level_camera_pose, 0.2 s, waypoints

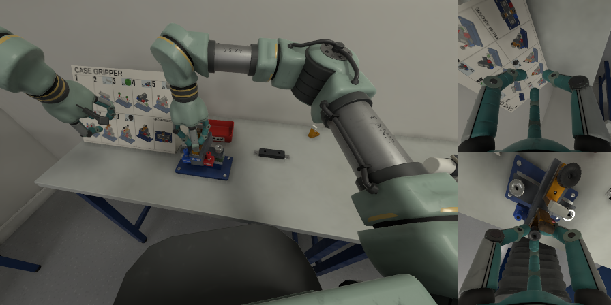R -100 337 357, 0 100 -1, 97 0 -25, 19, tips 0 -17 146, 15 9 146, -15 8 146. L -367 276 390, -16 83 53, 1 54 -84, 32, tips 0 24 147, 21 -12 147, -21 -12 147. Base. Camera 495, 0 72 69, 100 0 0
R475584339500600499597500475019t500500500i500500500m500500500 L408569348484583553501554416032t500500500i500500500m500500500 B500500500

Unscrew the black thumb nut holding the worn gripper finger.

R475584339500600500596500473004t500504498i496498498m506499497
